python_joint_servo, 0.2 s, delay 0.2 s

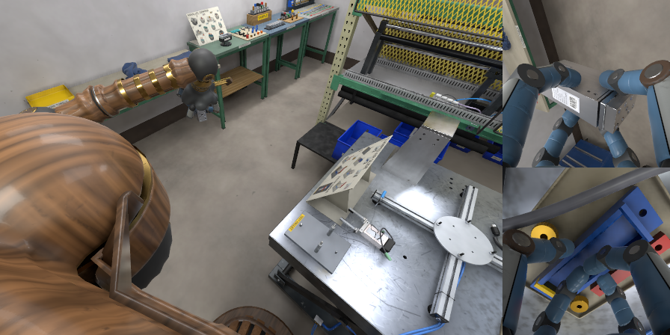R joints 80 66 -103 69 71 -70 -88, 570 -708 33, 0 0 -100, 14 99 0, 48, tips 0 -34 177, 9 0 164, 0 34 177, -9 0 164. L joints 88 81 -83 123 48 -104 135, 578 646 448, 26 56 -79, 40 -81 -43, 43, tips 0 35 177, 29 7 178, -6 -27 177, -26 -7 177. Torso joints 481. Base. Camera 100 45 922, 53 38 -76, 57 -82 0
right.servo_j([1.404, 1.154, -1.795, 1.202, 1.247, -1.226, -1.528])
right.gripper.move(0.048)
right.move_thumb(0.000, -0.034, 0.177)
right.move_index(0.009, 0.000, 0.164)
right.move_middle(0.000, 0.034, 0.177)
right.move_ring(-0.009, 0.000, 0.164)
left.servo_j([1.531, 1.422, -1.440, 2.139, 0.837, -1.811, 2.361])
left.gripper.move(0.043)
left.move_thumb(0.000, 0.035, 0.177)
left.move_index(0.029, 0.007, 0.178)
left.move_middle(-0.006, -0.027, 0.177)
left.move_ring(-0.026, -0.007, 0.177)
torso.move(0.481)
base.move(0.000, 0.000, 0.000)

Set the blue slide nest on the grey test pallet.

right.servo_j([1.408, 1.160, -1.792, 1.212, 1.249, -1.233, -1.526])
right.gripper.move(0.033)
right.move_thumb(0.000, -0.014, 0.168)
right.move_index(0.009, 0.000, 0.166)
right.move_middle(0.000, 0.005, 0.162)
right.move_ring(-0.009, 0.000, 0.166)
left.servo_j([1.531, 1.423, -1.440, 2.144, 0.835, -1.814, 2.363])
left.gripper.move(0.027)
left.move_thumb(-0.002, 0.014, 0.166)
left.move_index(-0.002, -0.016, 0.158)
left.move_middle(0.017, 0.001, 0.159)
left.move_ring(0.001, 0.017, 0.160)
